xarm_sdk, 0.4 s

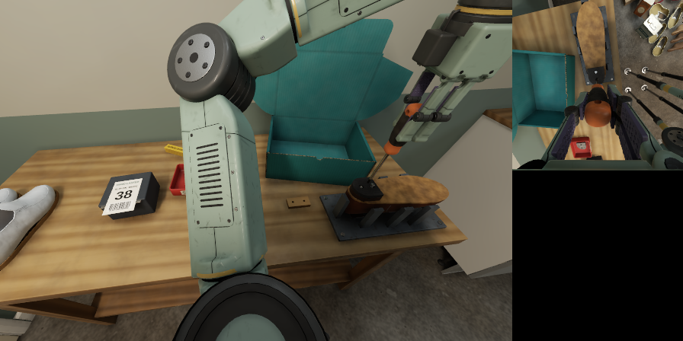R 503 -296 318, 2 -3 -100, -99 12 -3, 31. Base. Head -4 46. Camera 236 -5 498, 69 -5 -72, -7 -100 0
arm.set_servo_cartesian([502.7, -295.5, 318.5, -178.4, -1.3, -97.2])
arm.set_gripper_position(219)
base.move(0.0, 0.0, 0.0)
head.move(-3.9, 46.1)

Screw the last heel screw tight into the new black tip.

arm.set_servo_cartesian([501.3, -303.9, 318.7, -179.9, -2.6, -47.1])
arm.set_gripper_position(153)
base.move(-0.1, 0.1, 0.0)
head.move(-4.0, 46.0)
